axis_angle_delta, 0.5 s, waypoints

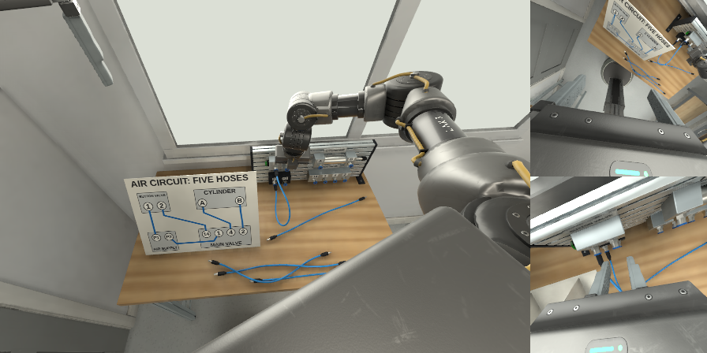R 554 -357 206, 28 -14 -95, -48 -87 -1, 29. L 450 83 678, 0 0 -100, 0 -100 0, 110. Base. Head -27 51. Camera 118 -33 807, 56 -29 -78, -46 -89 0

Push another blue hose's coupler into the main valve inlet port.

right position: -5.5 -11.1 -1.3; rotation: -0.07 -0.07 -1.00 20.6; gripper: 3.0
left position: 0.0 -0.1 0.0; rotation: 0.77 -0.59 0.24 0.1
base: 0.1 0.0 0.0
head: 0.1 -0.1
